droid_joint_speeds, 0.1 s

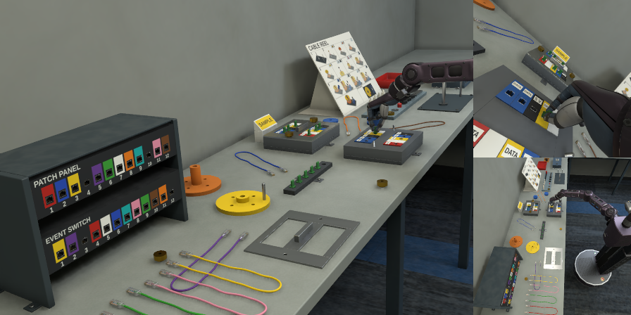R joints 69 72 -74 55 95 -41 -8, 534 -567 62, 9 2 -100, 97 -23 9, 0, tips 13 34 104, 14 46 106, 6 38 54, -9 36 48, -18 35 44. Torso joints 641. Base. Camera 256 1039 529, 40 -86 -32, -91 -40 -8

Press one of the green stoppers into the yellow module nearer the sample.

[-0.11, -0.08, 0.02, -0.14, 0.10, 0.09, -0.13, 1.00, 0.005, 0.046, -0.036, 0.010, -0.043, -0.036, 0.000, 0.004, -0.009, 0.000, 0.000, 0.000, 0.000, 0.000, 0.000, 0.000, 0.000, 0.000, 0.00]
